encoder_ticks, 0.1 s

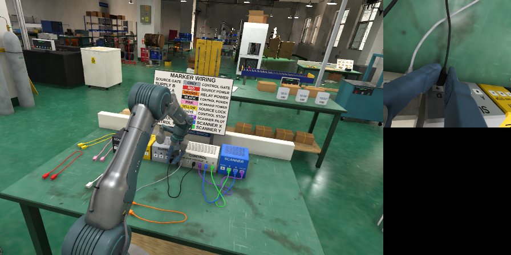R joints 18 36 89 17 57 -16, 614 -131 845, 5 24 -97, 21 95 24, 14. Torso joints 44. Base. Camera -337 -197 1481, 91 -3 -41, 0 -100 8
2258,2460,3065,2239,2697,1869,14,44,0,0,2048

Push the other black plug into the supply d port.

2257,2467,3052,2238,2703,1871,0,44,0,0,2048
